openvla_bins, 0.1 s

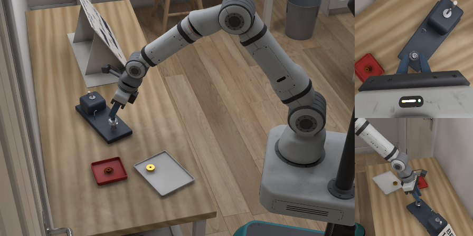R -217 -24 2016, -41 65 63, 21 -61 76, 25. Camera 1356, 1 -78 -63

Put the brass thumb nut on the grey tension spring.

131 127 121 127 129 124 89
